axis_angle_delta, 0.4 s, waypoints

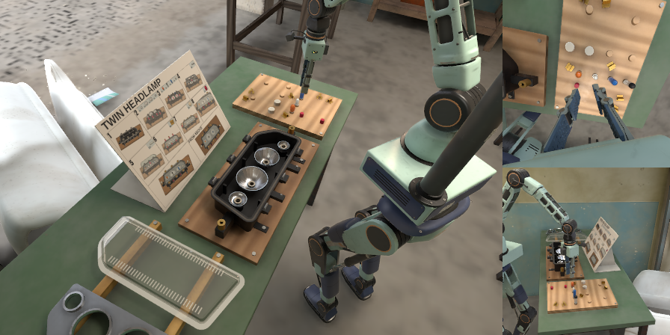R 504 71 122, 0 0 -100, 86 -51 0, 32. Base. Camera -259 779 765, 56 -37 -74, -49 -87 6

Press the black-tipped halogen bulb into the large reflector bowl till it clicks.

position: 8.8 -9.7 -2.5; rotation: 0.01 -0.05 -1.00 11.5
base: 0.0 0.0 0.0
